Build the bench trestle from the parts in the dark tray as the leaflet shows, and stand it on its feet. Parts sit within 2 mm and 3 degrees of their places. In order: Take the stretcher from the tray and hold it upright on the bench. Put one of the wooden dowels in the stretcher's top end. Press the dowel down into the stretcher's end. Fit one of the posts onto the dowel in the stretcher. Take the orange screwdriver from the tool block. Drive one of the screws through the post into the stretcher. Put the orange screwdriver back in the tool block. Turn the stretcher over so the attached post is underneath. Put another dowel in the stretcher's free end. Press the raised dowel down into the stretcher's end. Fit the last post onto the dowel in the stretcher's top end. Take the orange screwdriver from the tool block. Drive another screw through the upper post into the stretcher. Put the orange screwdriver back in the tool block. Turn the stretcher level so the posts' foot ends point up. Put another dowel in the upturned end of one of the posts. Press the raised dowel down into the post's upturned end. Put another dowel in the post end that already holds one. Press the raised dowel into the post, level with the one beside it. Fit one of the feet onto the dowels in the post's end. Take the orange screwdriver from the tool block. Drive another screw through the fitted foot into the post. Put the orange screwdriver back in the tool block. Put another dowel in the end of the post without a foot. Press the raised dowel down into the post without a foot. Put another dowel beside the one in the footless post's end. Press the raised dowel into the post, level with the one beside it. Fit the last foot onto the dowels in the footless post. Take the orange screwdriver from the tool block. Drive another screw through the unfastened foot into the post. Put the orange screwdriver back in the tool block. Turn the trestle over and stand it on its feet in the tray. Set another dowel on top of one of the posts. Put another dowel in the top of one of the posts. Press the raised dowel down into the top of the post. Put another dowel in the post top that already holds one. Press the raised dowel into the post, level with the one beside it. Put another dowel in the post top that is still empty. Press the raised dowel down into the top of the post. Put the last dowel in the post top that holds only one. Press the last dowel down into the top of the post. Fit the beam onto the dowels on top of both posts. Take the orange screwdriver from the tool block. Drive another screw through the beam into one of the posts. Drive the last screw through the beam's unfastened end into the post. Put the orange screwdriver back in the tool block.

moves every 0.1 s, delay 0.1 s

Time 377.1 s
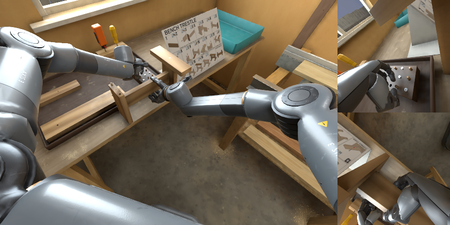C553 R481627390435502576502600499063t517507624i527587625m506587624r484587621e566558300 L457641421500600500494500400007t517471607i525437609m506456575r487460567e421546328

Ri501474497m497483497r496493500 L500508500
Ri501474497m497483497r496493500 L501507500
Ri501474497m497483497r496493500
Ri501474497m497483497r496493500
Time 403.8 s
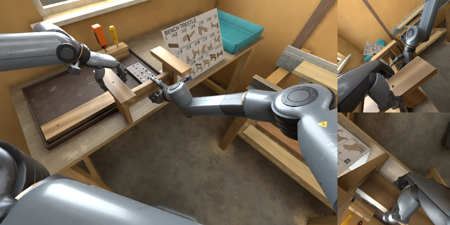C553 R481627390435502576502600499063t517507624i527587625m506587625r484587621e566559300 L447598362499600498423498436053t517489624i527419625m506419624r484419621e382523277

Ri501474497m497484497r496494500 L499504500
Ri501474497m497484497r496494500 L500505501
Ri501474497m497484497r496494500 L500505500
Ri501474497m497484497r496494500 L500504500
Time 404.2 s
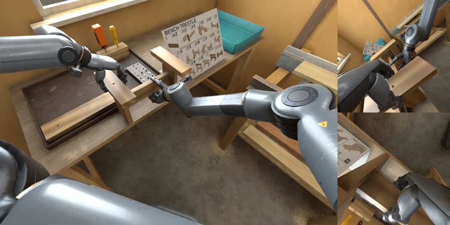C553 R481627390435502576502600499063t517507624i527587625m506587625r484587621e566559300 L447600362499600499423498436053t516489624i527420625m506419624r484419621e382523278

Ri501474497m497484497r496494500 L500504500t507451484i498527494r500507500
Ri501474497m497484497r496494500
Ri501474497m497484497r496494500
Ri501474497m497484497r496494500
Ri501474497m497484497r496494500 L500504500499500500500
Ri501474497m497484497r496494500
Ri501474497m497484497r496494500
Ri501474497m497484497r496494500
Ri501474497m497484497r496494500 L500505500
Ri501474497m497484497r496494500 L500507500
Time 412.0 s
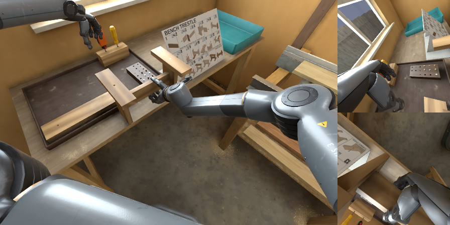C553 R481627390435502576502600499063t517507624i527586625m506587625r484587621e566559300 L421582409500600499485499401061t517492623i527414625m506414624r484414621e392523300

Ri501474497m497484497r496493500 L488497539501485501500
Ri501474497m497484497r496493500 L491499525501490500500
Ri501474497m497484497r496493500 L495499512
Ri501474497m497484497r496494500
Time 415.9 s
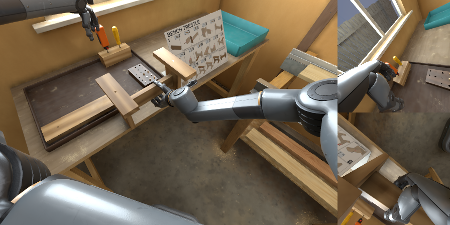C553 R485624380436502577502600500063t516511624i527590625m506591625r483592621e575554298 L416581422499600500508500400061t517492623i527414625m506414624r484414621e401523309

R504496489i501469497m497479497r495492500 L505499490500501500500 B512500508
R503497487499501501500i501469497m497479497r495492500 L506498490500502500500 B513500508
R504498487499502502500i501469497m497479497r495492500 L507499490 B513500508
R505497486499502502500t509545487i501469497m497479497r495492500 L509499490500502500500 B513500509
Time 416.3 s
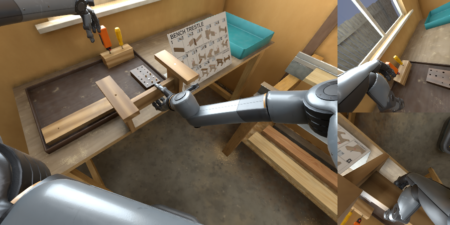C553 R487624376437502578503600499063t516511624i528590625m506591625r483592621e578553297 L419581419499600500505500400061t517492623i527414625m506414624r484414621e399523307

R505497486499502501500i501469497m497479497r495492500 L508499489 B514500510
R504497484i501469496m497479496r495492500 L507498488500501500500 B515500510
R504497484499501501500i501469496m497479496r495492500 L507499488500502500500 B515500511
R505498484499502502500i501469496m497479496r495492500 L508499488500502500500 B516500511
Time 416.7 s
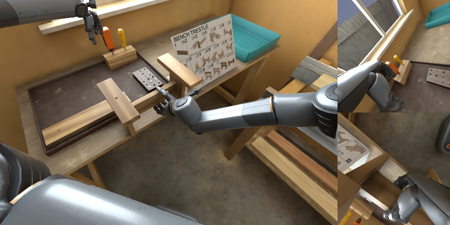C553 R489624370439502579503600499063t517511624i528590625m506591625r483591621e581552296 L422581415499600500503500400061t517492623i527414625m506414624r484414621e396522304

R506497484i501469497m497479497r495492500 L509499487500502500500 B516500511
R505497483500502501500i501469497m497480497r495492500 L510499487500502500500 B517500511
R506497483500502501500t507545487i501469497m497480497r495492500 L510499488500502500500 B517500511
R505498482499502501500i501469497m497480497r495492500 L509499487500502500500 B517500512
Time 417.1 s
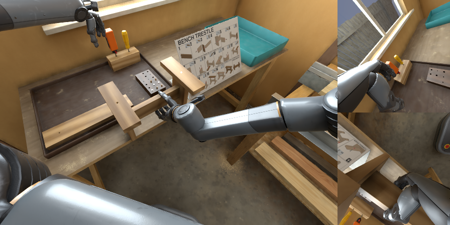C553 R491624363442502581503600499063t518511624i528590625m506591625r483591621e585552294 L426581410499600500500500400061t517492623i527414625m506414624r484414621e394522301

R505498483499502501500i501469497m497479497r495492500 L508500487500502500500 B517500512
R504497482499502502500i501469497m497479497r495492500 L508499487500503499500 B517500512
R505497482499503502500i501469497m497479497r495492500 L509499487 B517500511
R506498482i501469497m497479497r495492500 L510499487500502500500 B517500512
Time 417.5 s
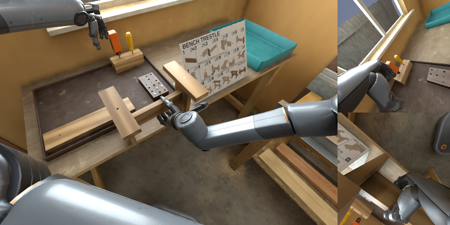C553 R494624356444502583502600499063t517511624i528590625m506591625r483591620e588552292 L430581405500600500497500400061t517492623i527414625m506414624r484414621e392522298

R506497483500502501500i501469496m497479496r496492500 L511499487500503500500 B517500512
R505497483500502501500i501469496m497479496r496492500 L510499487 B517500511
R504497483499502501500i501469497m497479497r496492500 L509499487500502500500 B517500511
R505498483499502501500i501469497m497479497r496492500 L509499488500502500500 B516500511
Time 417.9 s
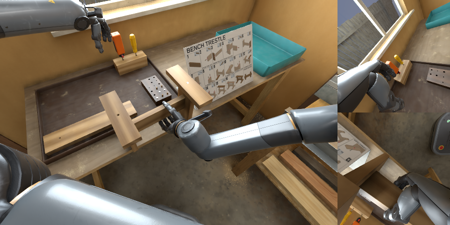C553 R496624349447502585503600499063t517511624i528590625m506591625r483591620e591553290 L434581400500600500494500400061t517492623i527414625m506414624r484414621e390522295

R504498483499502502500i501469497m497479497r496492500 L509499488500502500500 B516500511
R504498483499502502500i501469497m497479497r496492500 L508499487500502500500 B516500510
R504497484500502502500i501469496m497479496r496492501 L508499488500503500500 B515500510
R504497485500502501500t507545487i501469496m497479496r496492501 L508499489 B514500510
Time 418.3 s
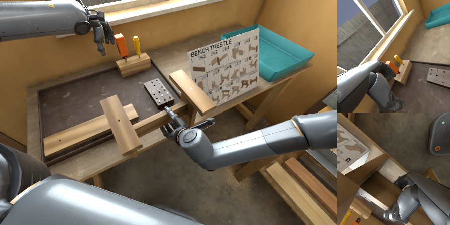C553 R498624343449503586503600499063t517511624i528590625m506591625r483591620e593554290 L437581396500600500491500400061t517492623i527414625m506414624r484414621e389522294

R503498485499502501500i501469497m497479497r496492500 L508499489499502500500 B513500509
R503497486499502501500i501469497m497479497r495492500 L507499490499502500500 B513500509
R503498487500502502500i501469496m497479496r495492500 L508499490500502500500 B512500508
R503497488500502502500i501469496m497479496r495492500 L508499491 B511500508
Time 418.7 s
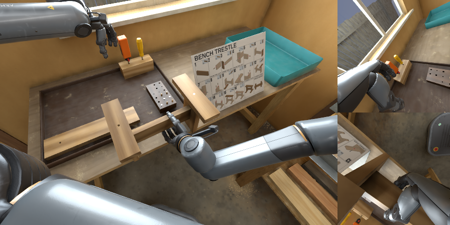C553 R500624337452502588503600499063t516511624i528590625m506591625r483592621e595555288 L441581392500600500487500401061t517492623i527414625m506414624r484414621e388522292

R504498489i501469496m497479496r495492500 L507499492500502500500 B511500507
R503497489499501501500i501469497m497479497r495492500 L506498492 B510500506
R503498491499502501500i501469497m497479497r495492500 L506499493500501500500 B508500505
R502497491i501469497m497479497r496492500 L505499494500501500500 B507500505
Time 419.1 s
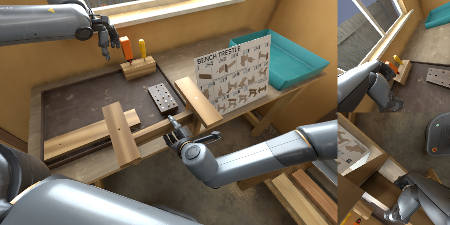C553 R501624333454503589503600499063t516511624i528590625m506591625r483592621e596556287 L444581389500600500485500401061t517492623i527414625m506414624r484414621e388522291

R502497491500501502500i501469496m497479496r496492500 L504499494500502500500 B507500504
R502497493500501502500t508545487i501469496m497479496r496492500 L504499495 B506500504
R502498495i501469496m497479496r496492500 L504499496 B505500503
R501498496499501501500i501469497m497479497r496492500 L504499497 B504500502
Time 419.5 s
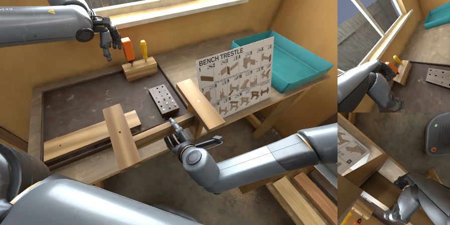C553 R503624330456502590502600499063t516511624i528590625m506591625r483592621e597557287 L446581387500600500483499401061t517492623i527414625m506414624r484414621e388522290

R501498496i501469497m497479497r496492500 L503499497500501500500
R501497497i501469497m497479497r496492500 L503499498 B501500501
Ri501469496m497479496r496492500 L502499498
R501497498i501469496m497479496r496492500 L502499499
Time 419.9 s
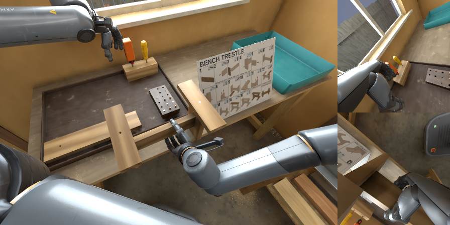C553 R503624329457503590503600499063t516511624i528590625m506591625r483592621e597557287 L447581387500600499482499402061t517492623i527414625m506414624r484414621e388522291

Ri501469497m497479497r496492500
R501498499500501502500t509545487i501469497m497479497r496492500 L501499499
Ri501469497m497479497r496492500 L501499499
Ri501469496m497479496r496492500
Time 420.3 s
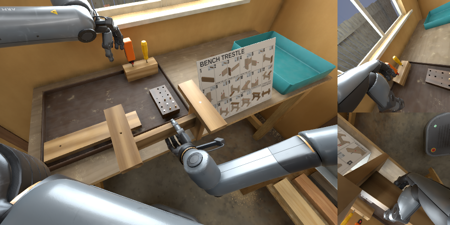C553 R504624329457502590502600499063t517511624i528590625m506591625r483592621e597557287 L448581387500600499482499402061t517492623i527414625m506414624r484414621e388521291

Ri501469496m497479496r496492500
Ri501469496m497479496r496492500
Rt507545487i501469497m497479497r496492501
Ri501469497m497479497r496492501
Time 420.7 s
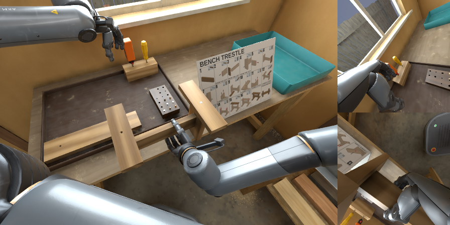C553 R504624329457502590502600499063t518511624i528590625m506591625r483591621e597558287 L448581387500600499482499402061t517492623i527414625m506414624r484414621e388521291

R500499501500500500500i501469497m497479497r496492500
R498499506i501469496m497479496r496492500
R497498510498500501500i501469496m497479496r496493500
R496498512i501469496m497479496r496492500
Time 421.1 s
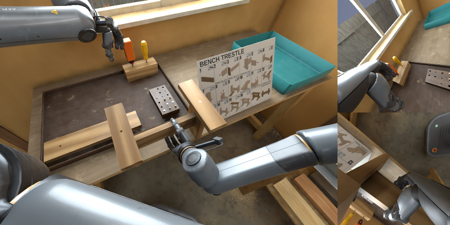C553 R503624330457502590504600500063t518511624i528590625m506591625r483591621e596558287 L448581387499600499482499402061t517492623i527414625m506414624r484414621e388521292

R497499511498500502500i501469497m497479497r496492500
R498501507t507545487i501469497m497479497r496492500
R499502503i501469497m497479497r496492500
R500503499i501469497m497479497r496492500
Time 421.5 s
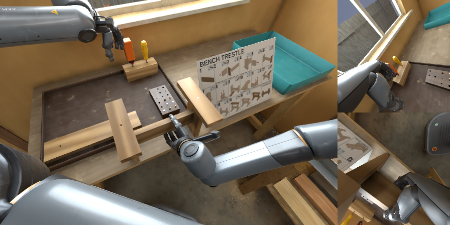C553 R502625335457504590503600497063t518511624i528590625m506591625r483591621e595557288 L448581387500600499482499402061t517492623i527414625m506414624r484414621e388521291

R500504498i501469496m497480496r496492500
R500506498t506545487i501469496m497480496r496492500
R500506498i501470497m497481497r496492500
Rt505547487i501471497m497482497r496493500
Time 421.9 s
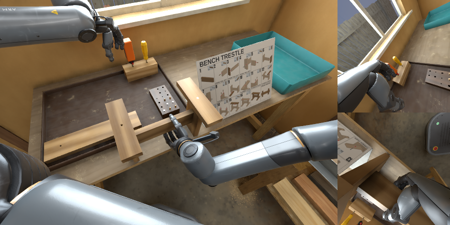C553 R502626336457502590502600498063t518508624i527588625m506588624r484588621e595558289 L448581387499600500482499402061t517492623i527414625m506414624r484414621e388522292

R500505498i501472497m497483497r496493500
Ri501473497m497483497r497493500
Ri501473497m497483497r497493500
Ri501473497m497484497r497493500
Ri501473497m497484497r497493500
Ri501474497m497484497r497493500 L500501507500497500500
Rt505549487i501474497m497484497r497493500 L499503522500492500500
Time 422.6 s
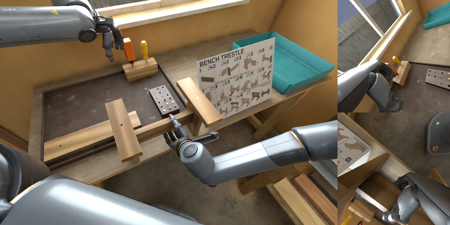C553 R502627336457503590502600498063t518507624i527586625m506587624r484587621e595559289 L448581387499600499482499402061t517492623i527414625m506414624r484414621e388522292

Ri501474497m497484497r497493500 L499506538500487500500
Rt504549487i501474497m497484497r497493500 L500507550500483500500
Ri501474496m497484497r497493500 L500506556501480500500
Ri501474496m497484497r497493500 L499505558501479500500e538506542
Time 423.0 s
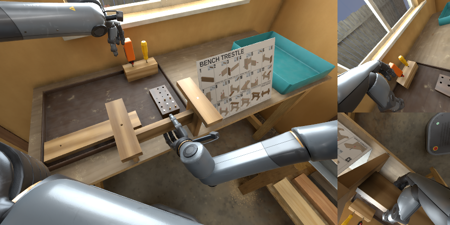C553 R502627336457503590502600498063t518507624i527587625m506587624r484587621e595559289 L447583398500600499496499400061t517492623i527414625m506414624r484414621e395523304

Ri501474497m497484497r497493500 L499505558501479500500e544508541
Ri501474497m497484497r497493500 L499508557501479500500e550514540
Ri501474497m497484497r497493500 L499511550502482500500e549517534
Ri501474497m497484497r497493500 L500509536502487501500
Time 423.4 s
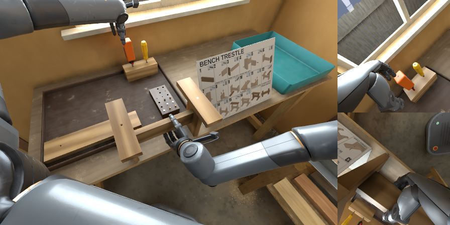C553 R502627336457503590502600498063t517507624i527586625m506587624r484587621e595559289 L447586423500600499527499404061t517492623i527414625m506414624r484414621e414527322

Ri501474497m497484497r497493500 L499506522501491501500
Ri501474497m497484497r497493500 L499503511
Ri501474497m497484497r497493500 L499500505501498500500
Ri501474497m497484497r497493500
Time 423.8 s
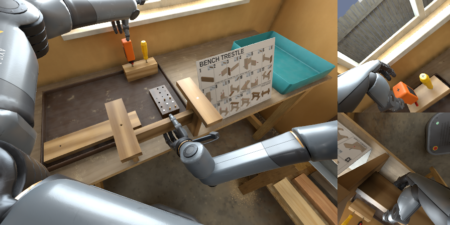C553 R502627336457503590502600498063t517507624i527586625m506587624r484587621e594559289 L446590437499600499544499410061t517492623i527414625m506414624r484414621e427532329

Ri501474497m497484497r497493500 L499500500501500500500
Rt504549487i501474497m497484497r497493500
Ri501474497m497484497r497493500
Ri501474497m497484497r497493500
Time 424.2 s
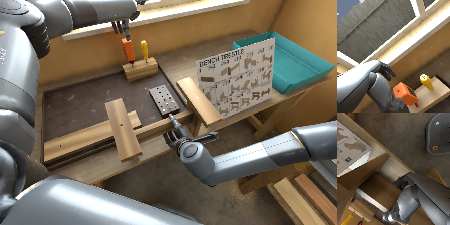C553 R502627336457503590502600498063t517507624i527586625m506587624r484587621e595559289 L446589437500600500544500410061t517492623i527414625m506414624r484414621e427532329

Ri501474497m497484497r497493500
Ri501474497m497484497r497493500
Ri501474497m497484497r497493500
Ri501474497m497484497r497493500 L500499500
Ri501474497m497484497r497493500
Ri501474497m497484497r497493500
Ri501474497m497484497r497493500
Ri501474497m497484497r497493500
Ri501474497m497484497r497493500 L500500499
Ri501474497m497484497r497493500 L499505498
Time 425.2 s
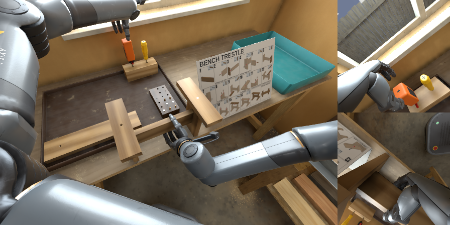C553 R502627336457503590502600498063t517507624i527586625m506587624r484587621e595559289 L446589437500600500544500410061t517492623i527414625m506414624r484414621e427532329

Ri501474497m497484497r497493500 L497512498500500499500
Ri501474497m497484497r496493500 L497520498
Ri501474497m497484497r496493500 L498525498501501499500
Ri501474497m497484497r496493500 L499528499501501499500
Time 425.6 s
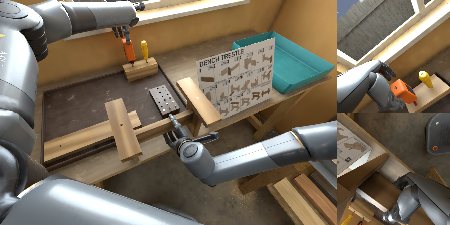C553 R502627336457503590502600498063t517507624i527586625m506587624r484587621e595559289 L446595436501600500544500410061t517492623i527414625m506414624r484414621e425534329

Ri501474497m497484497r496493500 L499529500
Ri501474497m497484497r496493500 L500530501e506511504
Ri501474497m497484497r496493500 L501529501
Rt504549487i501474497m497484497r496493500 L501524500
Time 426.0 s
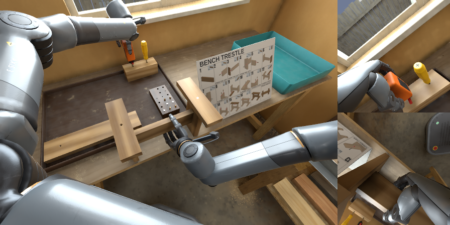C553 R502627336457503590502600498063t517507624i527586625m506587624r484587621e595558289 L446608436501600501543500410061t517492623i527414625m506414624r484414621e426539329

Ri501474497m497484497r496493500 L500517500
Ri501474497m497484497r496493500 L499509500
Ri501474497m497484497r496493500
Ri501474497m497484497r496493500
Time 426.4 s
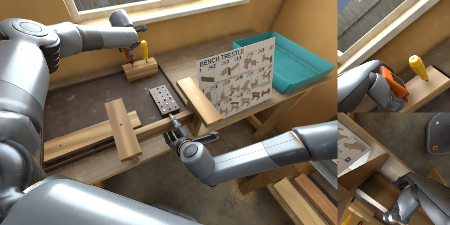C553 R502627336457503590502600498063t517507624i527586625m506587624r484587621e595558289 L446614436501600501543500410061t517492623i527414625m506414624r484414621e427542330

Ri501474497m497484497r496493500 Lt500497500i500502500m500502500r500502500
Ri501474497m497484497r496493500 Lt500495500i500505500m500505500r500505500
Ri501474497m497484497r496493500 Lt500495500
Ri501474497m497484497r496493500 Lt499500500i500505500m500505500r500505500
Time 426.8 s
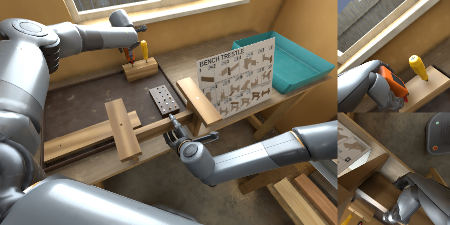C553 R502627336457503590502600498063t517507624i527586625m506587624r484587621e595558289 L446614436501600501543500410055t517489623i527417625m506417624r484417621e427542330

Ri501474497m497484497r496493500 Lt500501500i500505500m500505500r500505500
Ri501474497m497484497r496493500 Li500505500m500505500r500505500
Ri501474497m497484497r496493500 Li500499500m500505500r500505500
Ri501474497m497484497r496493500 Li500498500m500505500r500505500
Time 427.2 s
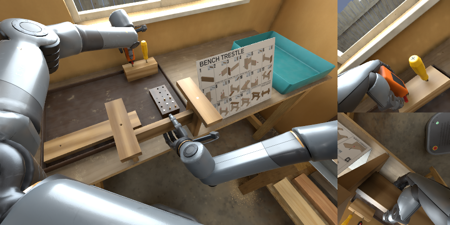C553 R502627336457503590502600498063t517507624i527586625m506587624r484587621e595558289 L446614436501600501543500410049t517489623i526423625m506423624r485423621e427542330

Ri501474496m497484497r496493500 Lm500505500r500505500
Ri501474496m497484497r496493500 Lt500493500i500504500m500501500
Ri501474497m497484497r496493500 Lt501474496i499514498m500505498
Ri501474497m497484497r496493500 Lt503459489i498523495m500511497
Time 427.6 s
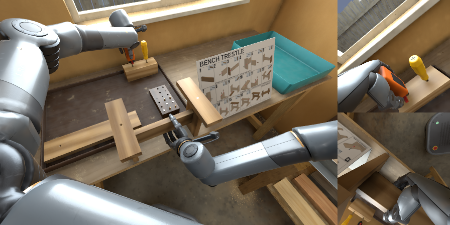C553 R502627336457503590502600498063t517507624i527586625m506587624r484587621e595558289 L446614436501600501543500410048t517488623i526421625m506426625r485428621e427542330

Ri501474497m497484497r496493500 Lt504460485i498524493m500515495
Ri501474497m497484497r496494500 Lt505459484i498526492m500518494r500501500
Ri501474497m497484497r496494500 Li498527492m500520494r500505500
Ri501474497m497484498r496493500
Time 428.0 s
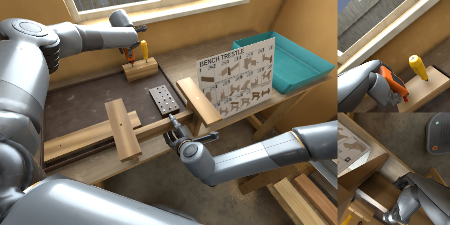C553 R502627336457503590501600498063t517507624i527586625m506587624r484587621e595558289 L446614436501600501543500410035t516478623i526427624m506426624r485429621e427542330

Ri501474497m497484498r496493500 Lt506459483
Ri501474497m497484497r496494500
Ri501474497m497484497r496494500
Rt504549487i501474497m497484497r496494500
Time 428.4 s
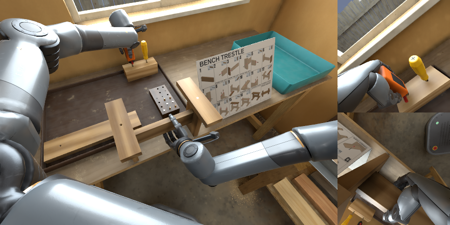C553 R502627336457503590502600498063t517507624i527586625m506587625r484587621e595558289 L446614436501600501543500410035t516479623i526427625m506426625r486433621e427542330

Ri501474497m497484497r496493500
Ri501474497m497484497r496493500
Ri501474497m497484497r496494500 L500500500
Ri501474497m497484497r496494500 L499496500
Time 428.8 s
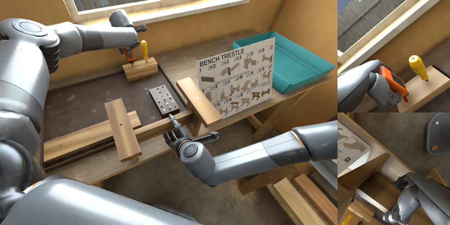C553 R502627336457503590501600498063t517507624i527586625m506587625r484587621e595558289 L446614436501600501543500410035t516478623i526427625m506426625r486433621e427542330

Ri501474497m497484497r496494500 L499490500
Ri501474497m497484497r496494500 L499479500
Ri501474497m497484497r496493500 L499471499
Ri501474497m497484497r496493500 L500465499
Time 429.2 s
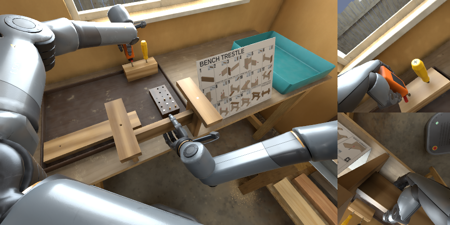C553 R502626335457503590501600498063t517507624i527586625m506587625r484587621e595558288 L446610436501600501543500410035t516479623i526427625m506426625r486433621e426540329

Ri501474497m497484497r496494500 L500464500
Ri501474497m497484497r496494500 L500466500e500483499
Ri501474497m497484497r496494500 L499470499
Ri501474497m497484497r496494500 L499473499
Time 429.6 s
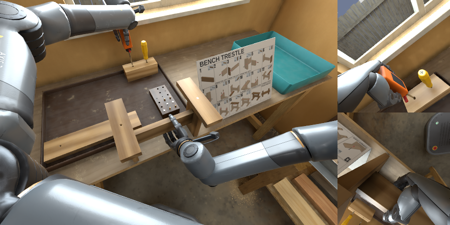C553 R502627336457503590501600498063t517507624i527586625m506587625r484587621e595559288 L446595436501600501543500410035t516479623i526427625m506426625r486433621e424534328

Ri501474497m497484497r496494500 L503481496499502500500
Ri501474497m497484497r496494500 L512493485499507500500
Ri501474497m497484497r496494500 L522502472500512500500
Ri501474497m497484497r496494500 L531506460501516500500
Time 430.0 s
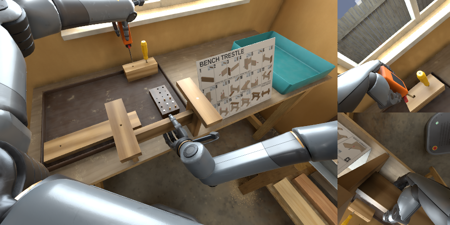C553 R501627335457503590501600498063t516507624i527586625m506586625r484587621e595559288 L449589432501600500537500407035t516479623i526427625m506426625r486433621e421530326

Ri501474497m497484497r496494500 L536507454500519500500e474490483
Ri501474497m497484497r496494500 L539507452500520501500e479490484
Ri501474497m497484497r496494500 L539505452500520501500
Ri501474497m497484497r496494500 L539505452499520500500
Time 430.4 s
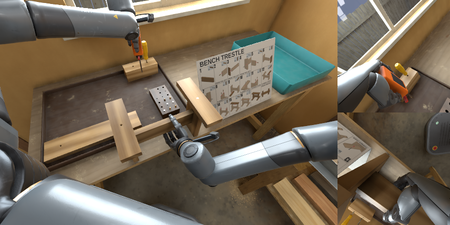C553 R502627336457503590501600498063t517507624i527586625m506587625r484587621e595559289 L465592413500600501510501401035t516479623i526427625m506427625r486433621e410526319

Ri501474497m497484497r496494500 L539505451499521500500
Ri501474497m497484497r496494500 L538507452499521500500
Ri501474497m497484497r496494500 L539511452499521500500
Ri501474497m497484497r496494500 L539514453500520500500e499500499
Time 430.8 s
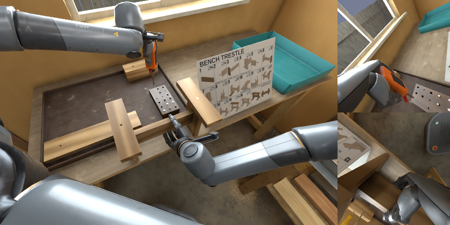C553 R502627336457503590501600498063t517507624i527586625m506587625r484587621e595559289 L481595392500600501480501402035t516479623i526427625m506427625r486433621e405526315

Ri501474497m497484497r496494500 L535514456500519500500
Ri501474497m497484497r496494500 L526510467499514500500
Ri501474497m497484497r496494500 L516507480499509500500
Ri501474497m497484497r496494500 L509503490
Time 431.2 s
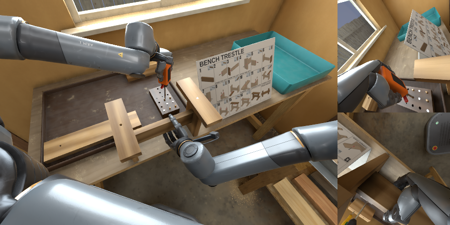C553 R502627336457503590501600498063t517507624i527586625m506587625r484587621e595558289 L494600375500600501457501410035t516479623i526427625m506427625r486433621e404526315

Ri501474497m497484497r496494500 L504502495499502500500
Ri501474497m497484497r496494500
Rt505549487i501474497m497484497r496494500 Lm500520493
Ri501474497m497484497r496494500
